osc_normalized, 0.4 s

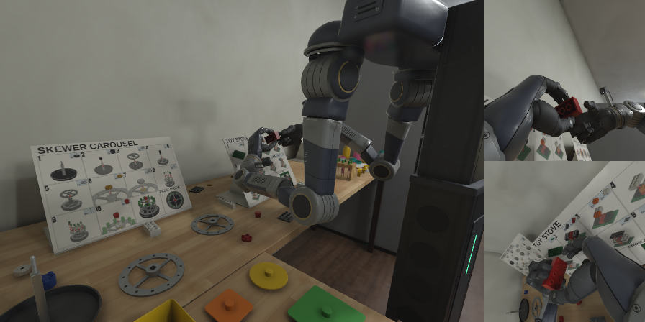R 453 45 273, -19 97 -16, 89 10 -45, 74, tips 15 3 124, 24 91 126, 6 91 126, -10 40 66, -22 39 59. L 440 77 271, 18 -97 16, -45 -22 -86, 25, tips 15 -27 124, 24 -67 125, 7 -68 125, -10 -42 56, -22 -42 51. Base. Camera -285 678 373, 83 -52 -21, -53 -85 2

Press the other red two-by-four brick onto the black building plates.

[-0.015, 0.091, -0.014, 0.000, 0.000, 0.000, -0.53, 0.000, 0.000, 0.000, 0.000, 0.000, 0.000, 0.000, 0.000, 0.000, 0.000, 0.000, 0.000, 0.000, 0.000, 0.000, 0.000, 0.000, 0.000, 0.000, 0.000, 0.000, 0.78, 0.000, 0.000, 0.000, 0.000, 0.000, 0.000, 0.000, 0.000, 0.000, 0.000, 0.000, 0.000, 0.000, 0.000, 0.000, 0.000, 0.000, 0.000]
